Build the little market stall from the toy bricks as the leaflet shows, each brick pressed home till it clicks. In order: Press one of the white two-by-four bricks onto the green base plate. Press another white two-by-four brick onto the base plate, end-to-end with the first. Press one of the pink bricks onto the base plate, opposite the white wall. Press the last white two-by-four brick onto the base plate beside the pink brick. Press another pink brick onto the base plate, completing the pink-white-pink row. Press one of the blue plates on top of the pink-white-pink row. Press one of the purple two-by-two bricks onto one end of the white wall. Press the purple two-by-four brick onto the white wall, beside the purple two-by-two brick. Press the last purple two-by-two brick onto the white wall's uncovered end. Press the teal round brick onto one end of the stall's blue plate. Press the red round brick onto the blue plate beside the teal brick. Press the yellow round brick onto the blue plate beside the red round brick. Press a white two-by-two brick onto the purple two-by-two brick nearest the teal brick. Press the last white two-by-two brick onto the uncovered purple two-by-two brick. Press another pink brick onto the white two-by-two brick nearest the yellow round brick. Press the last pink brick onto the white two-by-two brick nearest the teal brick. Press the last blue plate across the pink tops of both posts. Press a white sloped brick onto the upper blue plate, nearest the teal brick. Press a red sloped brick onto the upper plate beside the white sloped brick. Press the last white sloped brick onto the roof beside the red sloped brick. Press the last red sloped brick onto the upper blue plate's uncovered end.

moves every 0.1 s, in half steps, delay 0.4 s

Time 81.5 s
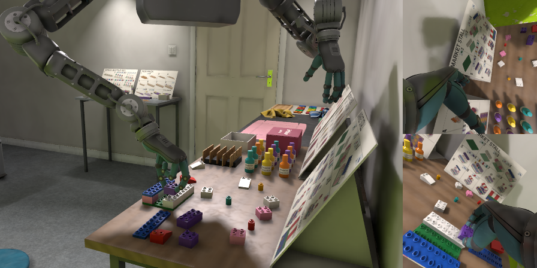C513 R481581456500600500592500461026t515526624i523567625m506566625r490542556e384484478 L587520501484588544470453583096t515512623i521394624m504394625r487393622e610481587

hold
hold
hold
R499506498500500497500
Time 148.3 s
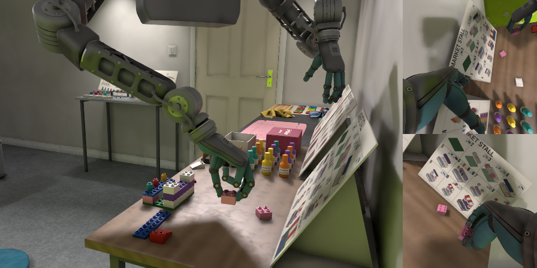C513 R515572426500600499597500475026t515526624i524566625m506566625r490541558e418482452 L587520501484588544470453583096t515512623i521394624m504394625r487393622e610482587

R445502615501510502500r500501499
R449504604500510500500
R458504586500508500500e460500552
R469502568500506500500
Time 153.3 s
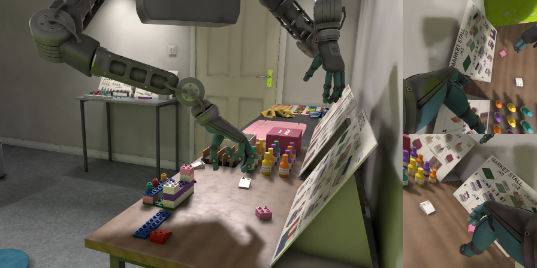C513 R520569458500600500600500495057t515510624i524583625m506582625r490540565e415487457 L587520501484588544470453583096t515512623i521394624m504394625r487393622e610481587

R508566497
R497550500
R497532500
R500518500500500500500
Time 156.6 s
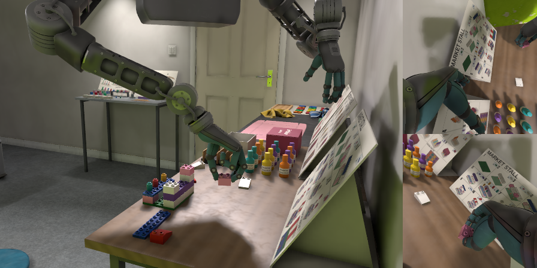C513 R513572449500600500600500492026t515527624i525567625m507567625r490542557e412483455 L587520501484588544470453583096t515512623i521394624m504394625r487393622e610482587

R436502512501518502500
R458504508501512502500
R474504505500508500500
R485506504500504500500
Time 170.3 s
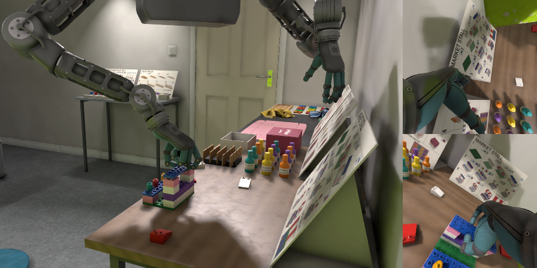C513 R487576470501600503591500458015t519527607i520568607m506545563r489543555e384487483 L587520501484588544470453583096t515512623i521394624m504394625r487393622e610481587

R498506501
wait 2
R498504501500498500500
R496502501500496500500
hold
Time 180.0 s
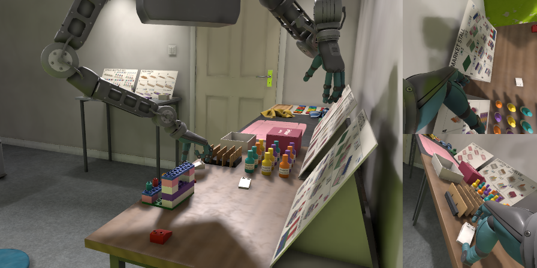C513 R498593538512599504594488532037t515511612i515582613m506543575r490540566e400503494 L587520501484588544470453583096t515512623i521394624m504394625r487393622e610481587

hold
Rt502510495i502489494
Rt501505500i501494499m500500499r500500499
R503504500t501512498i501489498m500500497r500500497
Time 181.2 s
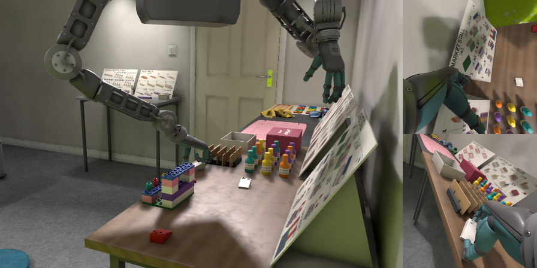C513 R498596538511599504594488532026t516518610i516575610m506544570r490540562e401504495 L587520501484588544470453583096t515512623i521394624m504394625r487393622e610481587

R497400492500502500500e469472474
R489412460500510500500i503482492m500501497e461466473
R482438422500522503500t501521491i503483493r500501499e453460476
R474470393498530504500t501518493i503486495
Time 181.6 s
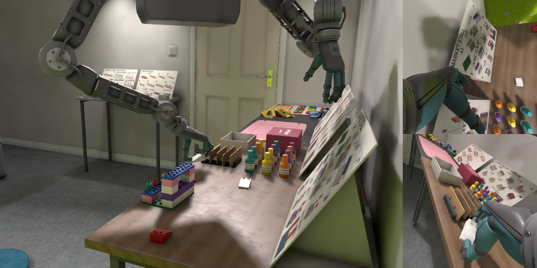C513 R498587538511599504594488532026t516518609i516574609m506544566r490540558e398502493 L587520501484588544470453583096t515512623i521394624m504394625r487393622e610481587

R473490381498532504500t500516493i502487495r500502499
R470500378499532506500t500515494i501488496
R472500377501534504500t500513494i501489496
R472500377501534504500
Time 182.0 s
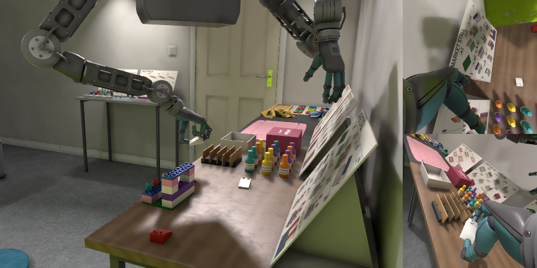C513 R496570527511599503597489522027t517518609i516575608m506545563r490542556e390495488 L587520501484588544470453583096t515512623i521394624m504394625r487393622e610481587

R472500377499534506500i502490497
R472500377499534506500t500515494i502487496
R470500378501534504500t501520492i503483493
R472500384500532503500t501521492i503482493
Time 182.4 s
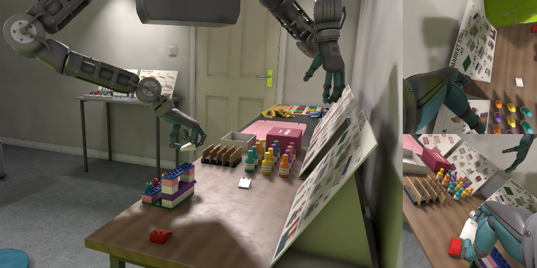C513 R490570502508600501600492499027t516518608i516575608m506545563r490544555e382487485 L587520501484588544470453583096t515512623i521394624m504394625r487393622e610481587

R476500395500530503500e497482480
R482500415500524503500e501486482
R484500434501518504500e502492486
R489502457501512502500
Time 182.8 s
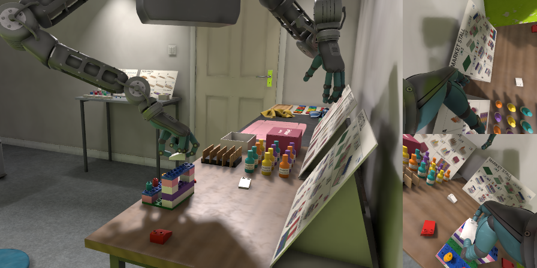C513 R483570477504600500597496475027t516519608i517575608m506545563r490544555e378481482 L587520501484588544470453583096t515512623i521394624m504394625r487393622e610481587

R493504472500508500500
R498504484t501518492i501484494
R499504493498502501500t501517493i501485495
Rt501515494i501487496
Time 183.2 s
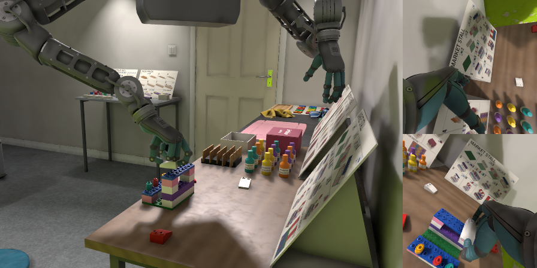C513 R480570460501600500592499460027t516519608i518575608m506545563r490544555e378478478 L587520501484588544470453583096t515512623i521394624m504394625r487393622e610481587

hold
Rt501514494i502488496
hold
Rt500513495i501489497
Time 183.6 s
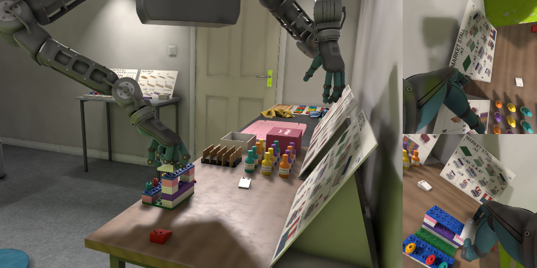C513 R479571457501600499590499457027t516519608i516575608m506545563r490544555e378478478 L587520501484588544470453583096t515512623i521394624m504394625r487393622e610482587

hold
hold
R499508498506500501500t500515494i502487496
R496512498508500501500t501520492i503482494
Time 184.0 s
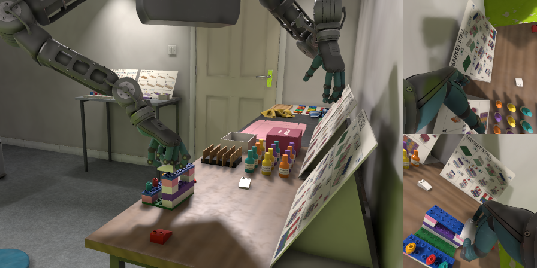C513 R479571457501600499590499457027t517519608i517575608m506545563r490544555e378478478 L587520501484588544470453583096t515512623i521394624m504394625r487393622e610482587

R496512495t501521491i503481493
R499510498502500499500
R500508500t501520492i503482494
Rt501517493i503484495
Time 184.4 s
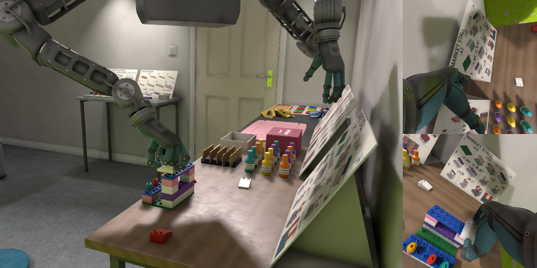C513 R479572457501600501590500457027t516519608i516575608m506545563r490544555e379478478 L587520501484588544470453583096t515512623i521394624m504394625r487393622e610482587

R498506501t500516493i502485495
Rt500515493i502486496
Rt500514494i502487496
hold
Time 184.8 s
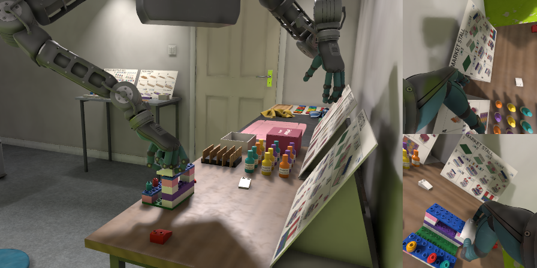C513 R478573457501600503590500457026t517519608i516575608m506545563r490544555e379478477 L587520501484588544470453583096t515512623i521394624m504394625r487393622e610482587

hold
R500504503t500513495i501488497
R498502504
hold
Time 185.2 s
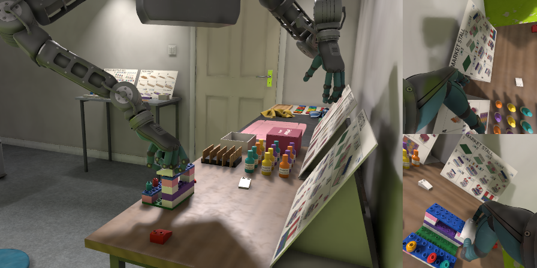C513 R478573456501600503590500457026t517519608i517576608m506545563r490544555e379478477 L587520501484588544470453583096t515512623i521394624m504394625r487393622e610482587

R497502502
R498502501
R498504501501500502500t501518492i503482494
R498510501504500505500t501520491i503480492
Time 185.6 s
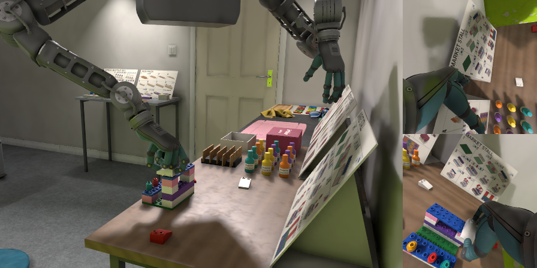C513 R478574457501600503590500457027t516519608i517576608m506545563r490544555e379478477 L587520501484588544470453583096t515512623i521394624m504394625r487393622e610482587

R500516503505500509500t501521491
R498520504505500509500t500519492i502481494
R497522505505500509500t500518492i502483495
R495524507t501516493i502484494
R495522507t501515494i502486495
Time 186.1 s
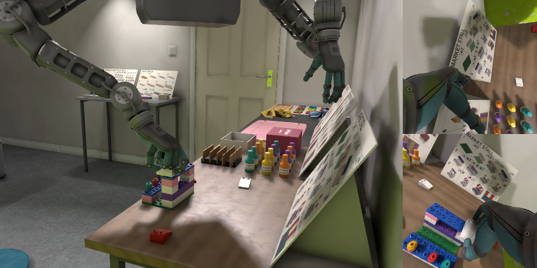C513 R478574457500600504590501457026t517519608i517576608m506545563r490544555e379478477 L587520501484588544470453583096t515512623i521394624m504394625r487393622e610482587

R497516505501500502500t500515494i502487495
R498510504499500498500t500514494i502488496
R498508504t500517494i502486495
Rt500521492i502482493
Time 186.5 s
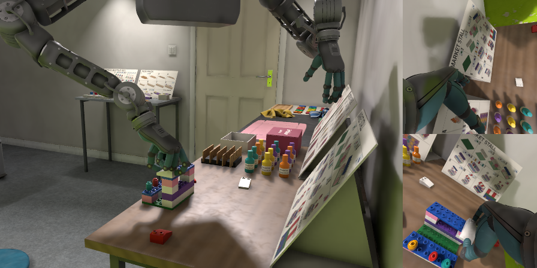C513 R478575457496600505590505457026t517519608i517575608m506545562r490544555e381479475 L587520501484588544470453583096t515512623i521394624m504394625r487393622e610481587

Rt501522491i503481492
hold
Rt501517495i502485495
R500506503t500506499i500494499
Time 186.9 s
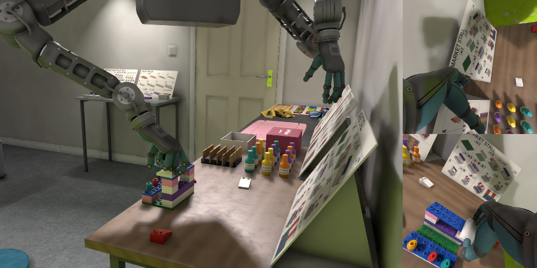C513 R478575457498600504590504457027t518518608i517575607m506545562r490544555e380479476 L587520501484588544470453583096t515512623i521394624m504394625r487393622e610482587

R501504502t499499500i499501500
R500500500t499497501i499503500
R499492498500502500500t499495504i499506503
R499474493500508500500t499494505i499507506m500501504r500498504
R500460484499518498500t499496503m500498507r500497506
R500464467498534497500t499498501m500498508r500498507
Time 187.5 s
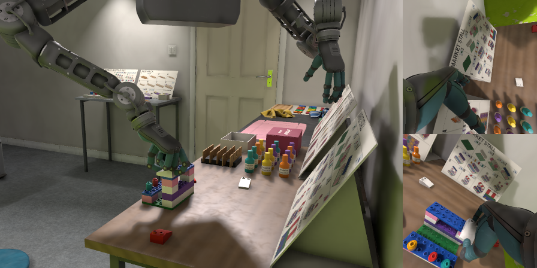C513 R478575457497600505590504457027t517518608i517575607m506545562r490544555e381479476 L587520501484588544470453583096t515512623i521394624m504394625r487393622e610482587

R498478456496548495500i500500501m500499507r500499506
R502490448496556495500r500500504
R501498443495560497500m500501503r500500503e518536526
R501500440493562498500e527542525
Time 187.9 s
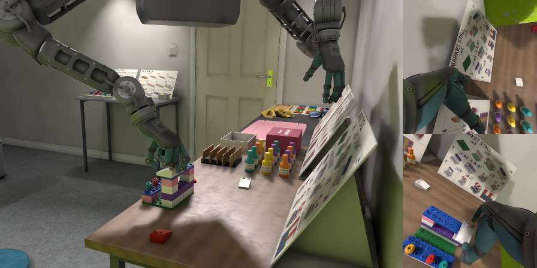C513 R478570455498600505587504452037t516512613i515583613m506544566r490541559e379478476 L587520501484588544470453583096t515512623i521394624m504394625r487393622e610482587

R501500440492564496500e534548524
R501502443492564499500e542552521
R501502443492564499500
R501500440493564501500
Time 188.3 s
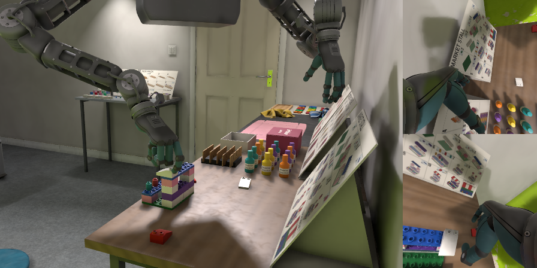C513 R478567445502600502564501423037t515511613i515583614m506543573r490541565e380483482 L587520501484588544470453583096t515512623i521394624m504394625r487393622e610481587

R501502440493562501500
R504506441492562503500
R504518443492560503500
R505548458494546502500e582534497
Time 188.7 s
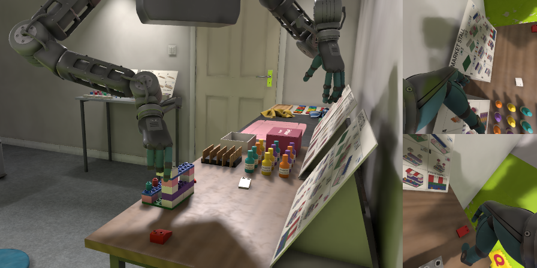C513 R478567432503600496523495403038t515511613i515583614m506544574r490541566e388493486 L587520501484588544470453583096t515512623i521394624m504394625r487393622e610481587

R502580473497530502500e569524497
R500582487497514502500e552516498
R502568496498504501500
R502548499
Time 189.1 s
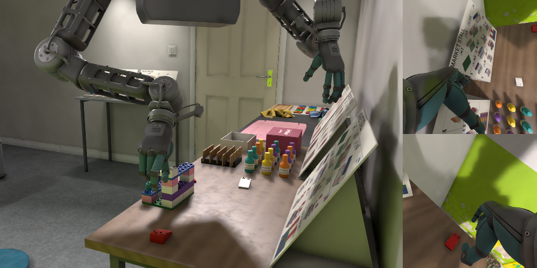C513 R479569420499600491479490403038t515511613i515583614m506544574r490541566e404503488 L587520501484588544470453583096t515512623i521394624m504394625r487393622e610481587

R500532500
R501518502
R501510502
R500504500
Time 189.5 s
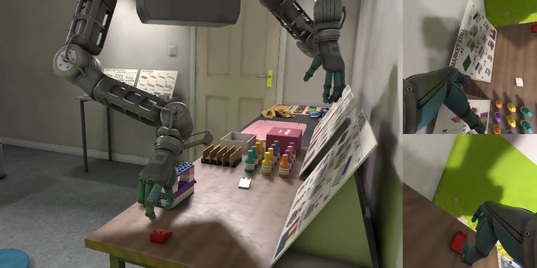C513 R479584417496599489466488407038t515511613i515583614m506544574r490541566e415506488 L587520501484588544470453583096t515512623i521394624m504394625r487393622e610481587

hold
hold
hold
hold
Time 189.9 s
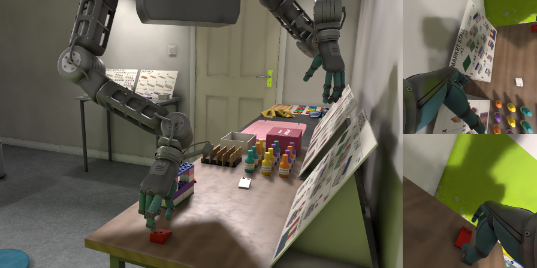C513 R479589417496599489466488407038t515511613i515583614m506544574r490541566e417507488 L587520501484588544470453583096t515512623i521394624m504394625r487393622e610481587

R500514503
R499528506500498500500
R499534506
R500532503
R500524500
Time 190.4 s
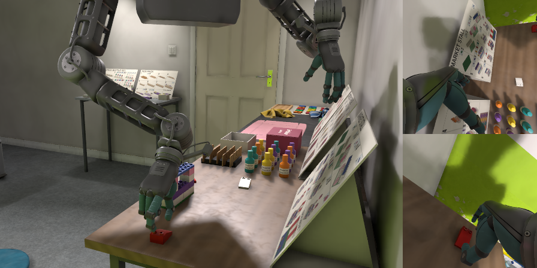C513 R479589417496599489466488407038t515511613i515583614m506544574r490541566e417507488 L587520501484588544470453583096t515512623i521394624m504394625r487393622e610481587

R503514500
R498510501
hold
hold
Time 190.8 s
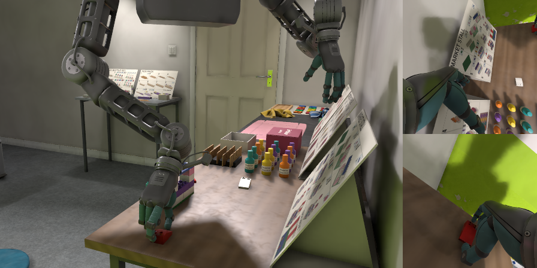C513 R479596417496599489467488406037t515511612i515583614m506544574r490541566e420508488 L587520501484588544470453583096t515512623i521394624m504394625r487393622e610481587

Rt503510495i501489494
Rt502505500i500494499m500500499r500500499
Rt501512498i501488498m500500497r500500497
R499500498t501517497i502484496
Rt502519495i503481493m500500497r500500497
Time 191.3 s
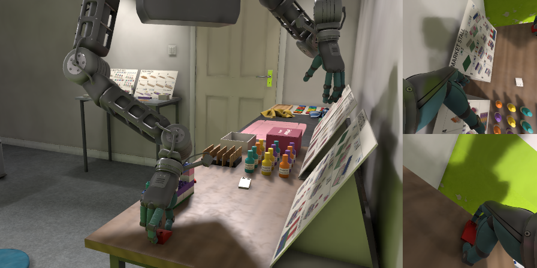C513 R479596417497599490467489406036t514512612i515583614m506544574r490541566e420508488 L587520501484588544470453583096t515512623i521394624m504394625r487393622e610481587

Rm500500497r500500497
Rm500500497
Ri503483494m500500497r500500497
R498496501t502519494m500500497
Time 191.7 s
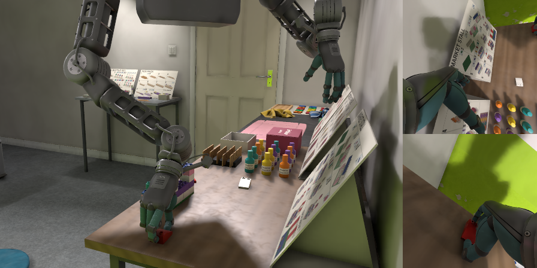C513 R479597417496599489467489406027t515518610i516575611m506544572r490541563e421508488 L587520501484588544470453583096t515512623i521394624m504394625r487393622e610481587

R498488501m500500497r500501497
R500470500
R499446498m500500497r500501498e473492495
R499418498t503523489i503482489r500501498e461488493
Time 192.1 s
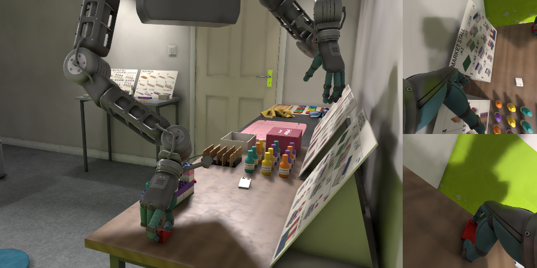C513 R479597417496599489467488406027t515518610i516574611m506544568r490541560e421508488 L587520501484588544470453583096t515512623i521394624m504394625r487393622e610481587

R499394498e455486492
R500388513500490500500m500501499r500501499e446482496
R503400533503472500500e430474499
R502432554504454502500t500519492i502485494e419466500
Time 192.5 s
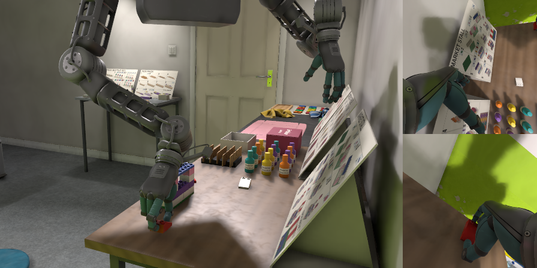C513 R479589417496599489467488406026t515518610i516574610m506544564r490542557e417507488 L587520501484588544470453583096t515512623i521394624m504394625r487393622e610481587

R503468569506440501500t499516493i502487495
R505492575506434501500t500514494i502489496
R505500578506432501500t500513494i502490496
R507500576506432501500t500512495
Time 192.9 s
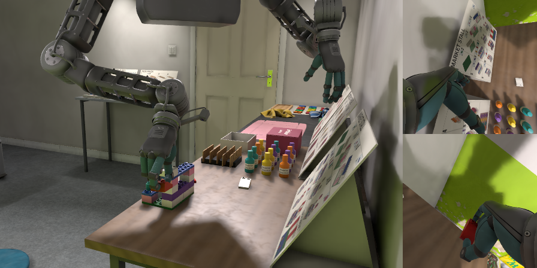C513 R479569420497599489475489404027t517518609i516574608m506545563r490543556e406503488 L587520501484588544470453583096t515512623i521394624m504394625r487393622e610481587

R505502575506432501500i501490497
R505502575506432501500i501489497e455448479
R507502576504432502500t500518493i502484494e463450476
R507502573504434502500t500521492i503482493
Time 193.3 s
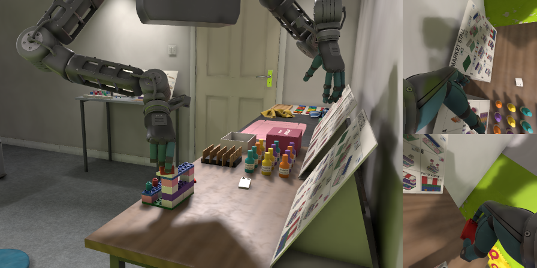C513 R480565435501600492519492402027t517519608i517575608m506545563r490543556e390495488 L587520501484588544470453583096t515512623i521394624m504394625r487393622e610481587

R506504569504438502500i503481493
R505510558504448502500
R503520546502458503500t501521491
R504528530501472502500t501520492i503483494
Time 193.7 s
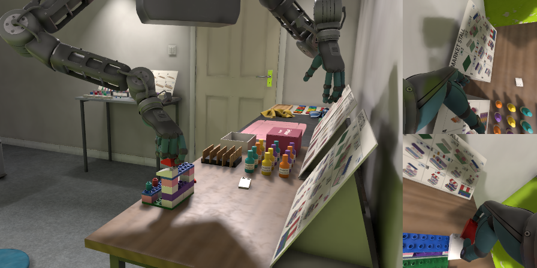C513 R482565453502600497567496426027t517519608i516575608m506545563r490543556e381485485 L587520501484588544470453583096t515512623i521394624m504394625r487393622e610481587

R502528516501486502500t501518493i503484495
R502524506t500516493i502486495
R501514502t500515494i502487496
R500508500502500499500t500514494
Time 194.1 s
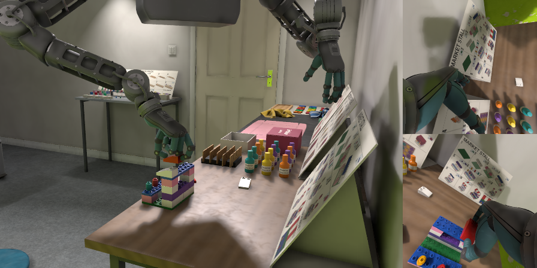C513 R482568464501600499589499453027t516519608i516575608m506545563r490543556e378480481 L587520501484588544470453583096t515512623i521394624m504394625r487393622e610481587

Ri501488496
hold
Rt500513495
hold
